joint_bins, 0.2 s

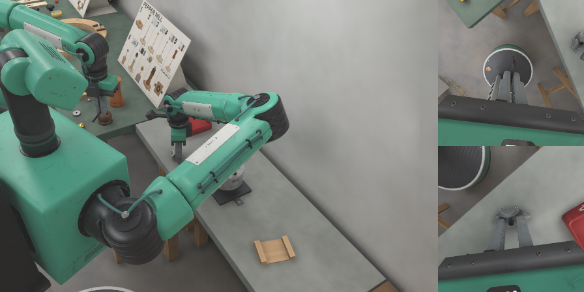R joints 104 9 -115 98 -78 66 -49, 521 42 909, -1 1 -100, 75 67 0, 20. L joints 132 55 -111 138 -63 83 103, 363 213 1087, -1 0 -100, 44 -90 -1, 4. Torso joints 614. Base. Camera -237 -661 1855, 61 43 -66, 61 -79 5

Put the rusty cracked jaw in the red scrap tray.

133 130 130 131 133 130 133 47 128 128 128 128 128 128 128 0 128 128 128 128
